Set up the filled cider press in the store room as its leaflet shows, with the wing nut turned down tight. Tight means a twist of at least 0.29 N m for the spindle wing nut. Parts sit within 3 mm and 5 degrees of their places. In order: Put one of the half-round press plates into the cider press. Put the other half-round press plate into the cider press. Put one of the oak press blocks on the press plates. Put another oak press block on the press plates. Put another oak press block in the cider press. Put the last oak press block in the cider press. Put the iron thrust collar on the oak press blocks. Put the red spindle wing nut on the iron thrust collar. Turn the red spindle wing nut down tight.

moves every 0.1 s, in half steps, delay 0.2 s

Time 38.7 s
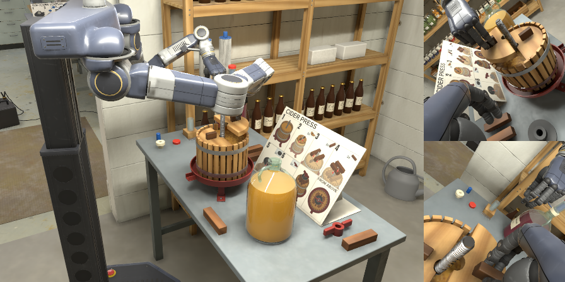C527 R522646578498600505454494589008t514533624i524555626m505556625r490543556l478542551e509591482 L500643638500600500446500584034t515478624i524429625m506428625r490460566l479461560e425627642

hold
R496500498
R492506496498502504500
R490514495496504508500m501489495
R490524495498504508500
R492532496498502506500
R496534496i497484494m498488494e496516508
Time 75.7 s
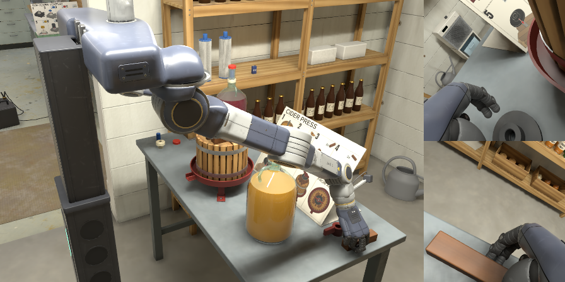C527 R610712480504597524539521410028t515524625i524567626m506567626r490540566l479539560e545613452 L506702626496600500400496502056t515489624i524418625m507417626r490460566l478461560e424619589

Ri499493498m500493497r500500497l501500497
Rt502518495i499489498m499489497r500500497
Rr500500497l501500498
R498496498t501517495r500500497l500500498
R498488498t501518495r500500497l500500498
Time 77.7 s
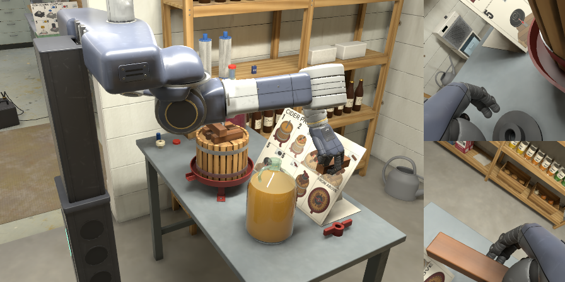C527 R585652501500597525554521418025t515527624i524567626m506567625r490542556l478542551e556570438 L506701627496600500400496502056t515489624i524418625m507417626r490460566l478461560e424619589

R428452584500446500500e490476542
R426458584502442500500e488478545
R425464586502440500500e488488545
R425466588500440500500e488496547
R425470590500440500500e483498555
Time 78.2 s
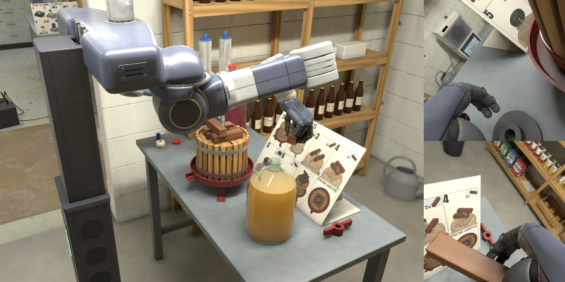C527 R563639525488597522588520457025t515527624i524567626m506567625r490542556l478542551e553562449 L506702627496600500400496502056t515489624i524418625m507417626r490460566l478461560e424619589

R425476590502440500500e481500555
R423482590502442502500e479506557
R421490590502446500500e475514563
R421504586502450500500e471520565
R424514578502456500500e469526562
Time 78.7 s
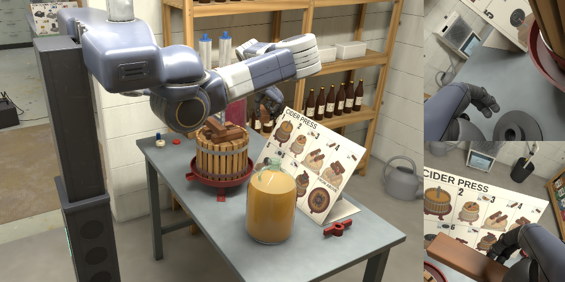C527 R542632550478597511597521511025t515527624i524567626m506567625r490542556l478542551e548561465 L506702627496600500400496502056t515489624i524418625m507417626r490460566l478461560e424619589

R433526559502466500500e473528549
R444532537502476500500e478526537
R463526518502484500500t500518495i499490497r500501499e487518521
R480516505502492500500
R490508497
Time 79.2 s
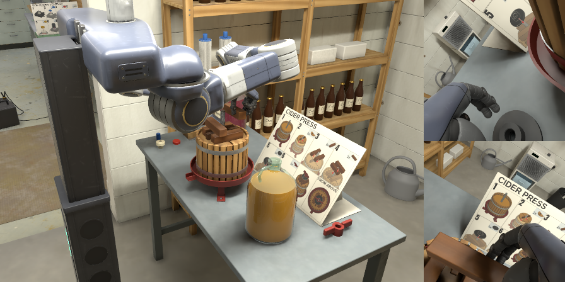C527 R523639567475597503588521544025t515527624i524567626m506567625r490542556l478542551e540568480 L506702627496600500400496502056t515489624i524418625m507417626r490460566l478461560e424619589

hold
hold
hold
R496502496506502498500 L498512496
R494508494510504497500 L498526496
R492524494510506499500 L500536496500500498500
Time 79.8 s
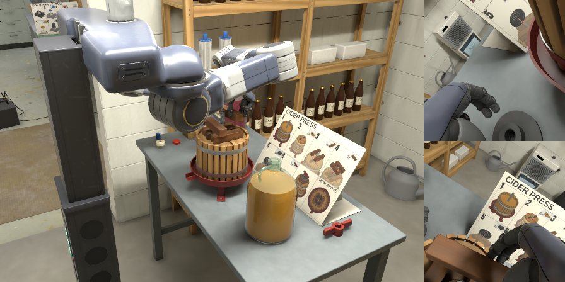C527 R521640568475597503587521545025t514527624i524566625m506567625r490543556l478542551e539569481 L506702627496600500400496502056t515489624i524418625m507417626r490460566l478461560e424619589

R494536494510506499500 L500538496
R496538496 L498532496
R498532496 L498518498
R498522496502500500500e496510508 L498506498
R498512496
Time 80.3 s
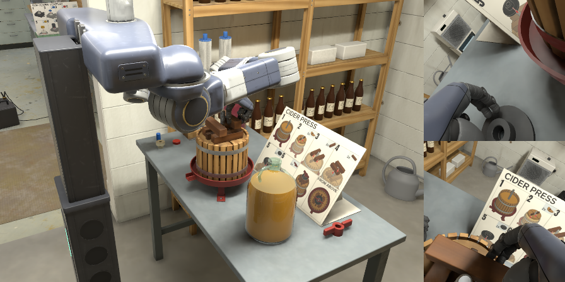C527 R520648567477597512589515543025t514527624i524566625m506567625r490543556l478542551e540573480 L506711626497600500400497502056t515489624i524418625m507417626r490460566l478461560e429624586

R498504498
Rt503518495i498491497m500490496
Lm500501500
hold
hold
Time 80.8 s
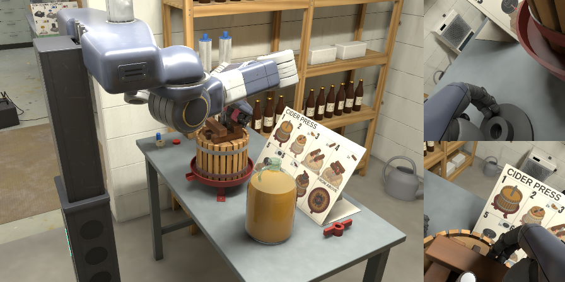C527 R520651567477597513589515543025t514526624i524566625m506567625r490543556l478542551e540574481 L506712626497600500400497502056t515489624i524418625m507417625r490460566l478461560e429625586

hold
R498500496t501509498i500495499m500495499 Lt500491500i500508500m500509500
Rt499500500i500499500m500499500 Lt500488500i500512500m500512500
Rt500499500i500502500m500501500 Lt500488500i500512500m500512500
Rt500498500i500503500m500503500 Lt500490500i500510500m500505500
Rt500497500i500504500m500504500 L500498496t500503500i500499500m500502500
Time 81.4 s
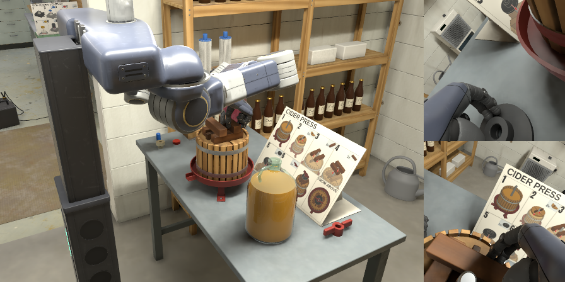C527 R520651567477597513589515543027t514525624i524567625m506567625r490543556l478542551e540574481 L506712626497600500400497502042t515482624i524425625m507425625r490460566l478461560e429625586

Rt500495500i500506500m500506500r500499502l500499501 Lt501495499i499502500m500503499r500500499l500500499
Rr500498506l501497503 Lt501488497i499505499m500506498r500500497l501500497
Rt501497500r500499504l500499504 Lt502482496i499508498m499508497
Rr500498504l500499503 Lr500500497l501499497
Rr500499505l500501504 Lt502482496i499509498m500509498r500500497l501500497
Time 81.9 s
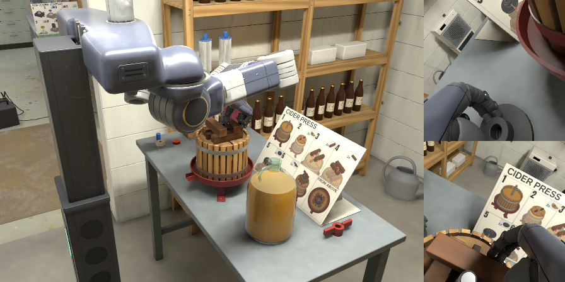C527 R520652567477597513589515543039t514520624i524574625m506574625r490541558l478540552e540574481 L506712626497600500400497502034t515479624i524430626m507430625r490460565l479461559e429625586

R500492496 Lr500500497l500500498
R500482496r500501503 Lr500500497l500500498
R500466496r500500502l500500501 L498492496
R502446494500502500500r500500501 L498482496r500499497l500499498
R523454475498510500500e511472481 L500462498
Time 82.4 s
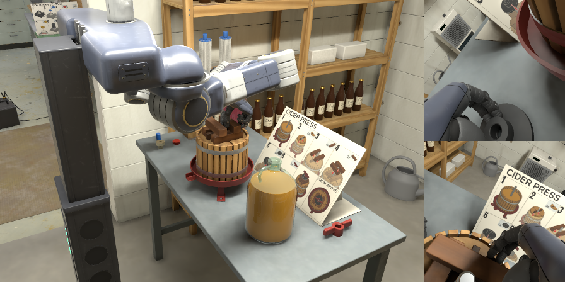C527 R520650567477597513589515543041t515519624i524574625m506575625r490540565l478541558e540574480 L506712626497600500400497502032t515478624i524431625m506431625r490460560l479460554e429625586

R555486445498520500500l501499502e524480461 L500438500e479468521
R580514426498530502500e533496448 L500412498500502500500m499509497r499499499l500499499e471456527
R586526420496538504500l501499501e531506448 L500394494500504500500e467450526
R584534418496542504500e526512453 L501384490500504500500e467446526
R584538420496544504500e522514455 L499382488500504500500t501482496r500499499l500499499e469442524
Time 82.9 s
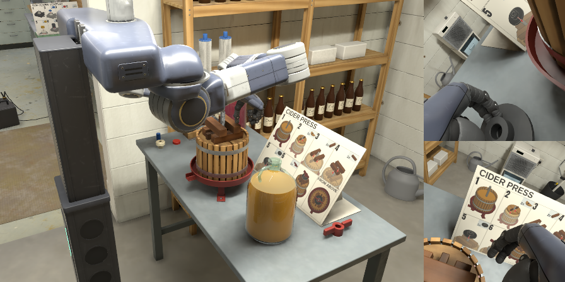C527 R531644558479597515594516530041t515519624i524574625m506575625r490540566l479539560e545568472 L506700626497600500400497503032t515478624i524430625m506431626r490459557l479459552e423619589

R582538422496546504500e518518459 L499382486500506500500e477440523
R582540422494546504500e516522463 L499380480500506500500e481440519
R582542424496546504500e514524463 L499382472500506500500e481442515
R582544422498546504500e512526465 L502384466500506500500e485442513
R580546424498544504500e510530464 L502388456498506502500e489444511
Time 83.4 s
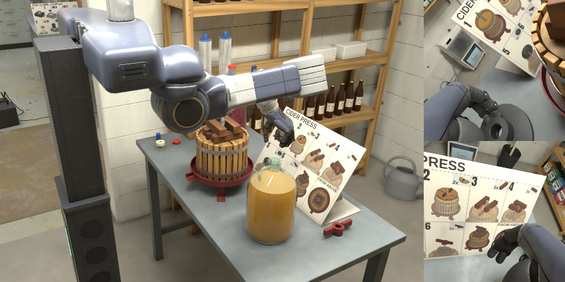C527 R556655537482597519597521487041t515519624i524574625m506575625r490540566l479539560e552572458 L507669623497600501400497508032t515478624i524430625m506431626r490458556l478458551e413603595

R580548424498540504500e508532468 L501394444498506502500e493444510
R580550426498534504500e506534468 L501402432500506500500e492448506
R578552428500528504500e504536470 L502410424500506500500e492450504
R576558428500518502500e502540470 L503422412500506500500e496454504
R574564430500508500500e499544472 L505434400500506500500e502458504
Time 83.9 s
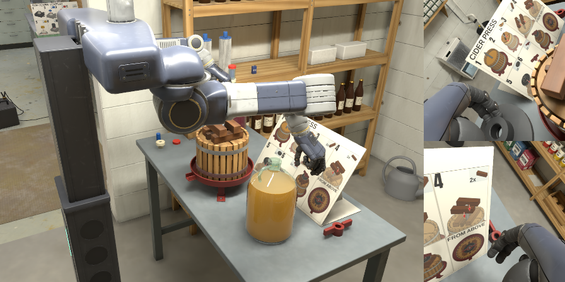C527 R579668517486596523583524450041t515519624i524574625m506575625r490540566l479539560e555580448 L507640610496600501401496513032t515478624i524430625m506431626r490458556l478458551e408587597

R569570437e495548480 L503452394498506500500e508464504
R561576443e492552494 L504468392498506500500e514468505
R546578454e488554505 L503486400e520476503
R530572471 L502502418500504500500e522488507
R513556487 L501514446e522496505
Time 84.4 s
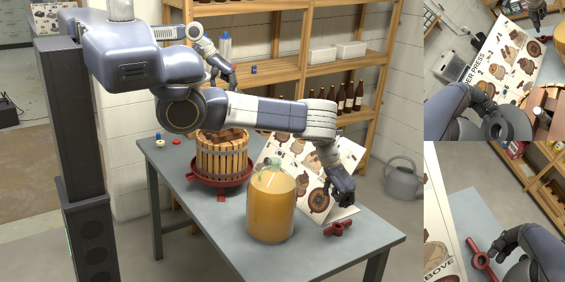C527 R600687500486596524578525443041t515519624i524574625m506575625r490540566l479539560e555592441 L509625583496600501402496519032t515478624i524430625m506431626r490458556l478458551e408575598

R502536496 L499518474e510508505
R498518500 L498512492t500482496m500509496r500499500e506508502
L498504496e502500502
R496500498
hold
